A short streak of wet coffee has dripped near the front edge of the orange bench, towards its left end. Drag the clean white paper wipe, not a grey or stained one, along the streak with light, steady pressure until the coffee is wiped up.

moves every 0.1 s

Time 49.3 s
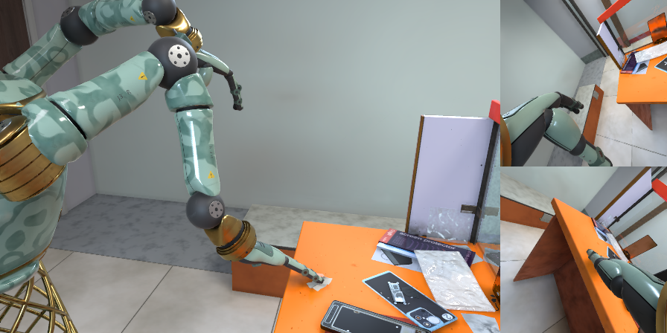C519 R509603390501600500596499528026t547587562i522621581m500630584e474510394 L486534438500600500419500441081t513510603i518411604m503411605e419497454

R498501504
R500501505m503495505
R501501504m504494506
R502501502m506495506
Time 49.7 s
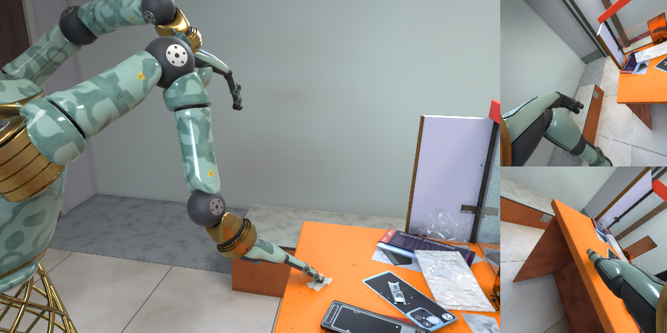C519 R509603391501600500596499527025t547587562i522621581m498628586e473510395 L486534438500600500419500441081t513510603i518411604m503411605e419497454

R501502500m507495505
R500502498m505495505
Rm505496504
Rm505497504
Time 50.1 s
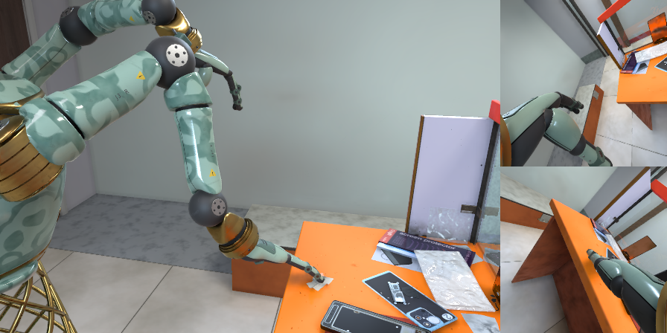C519 R510603391501600500596499528024t547587562i522621581m502627587e473510394 L486534438500600500419500441081t513510603i518411604m503411605e419497454

Rm506497504
hold
Rm505497504
hold
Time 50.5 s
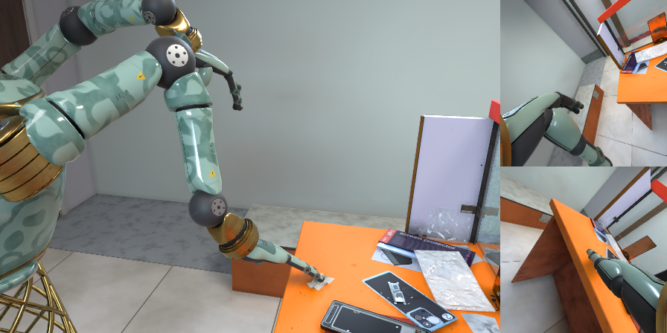C519 R510603391501600500596499527025t547587562i522621581m504628586e473510394 L486534438500600500419500441081t513510603i518411604m503411605e419497454

R497501500m504497503
R496499500
R496497499m503498502
R495495499
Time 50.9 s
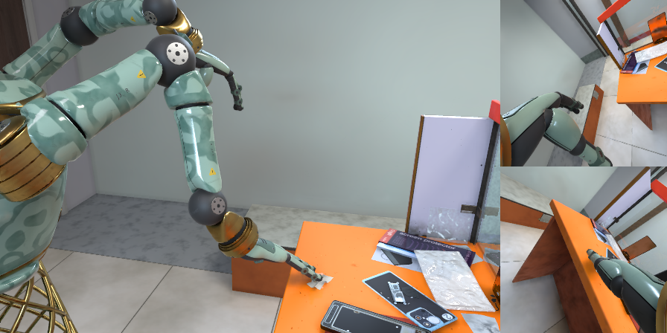C519 R510602391501600500596499528024t547587562i522621581m506627588e473509394 L486534438500600500419500441081t513510603i518411604m503411605e419497454

R494492499m501499500
R494491499m498501498
Rm497503496
Rm497504495
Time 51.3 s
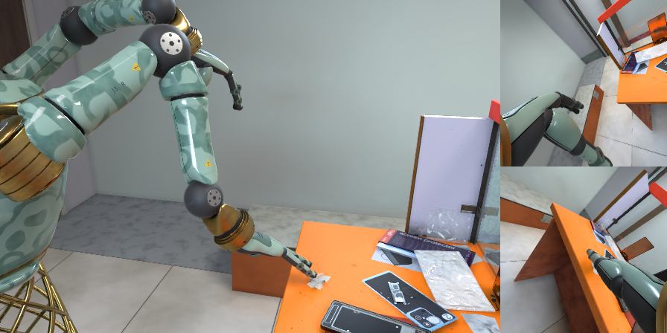C519 R508600390500600500596500528023t547587562i522621581m506624591e472506393 L486534438500600500419500441081t513510603i518411604m503411605e419497454

hold
R499499500
R499499500
hold
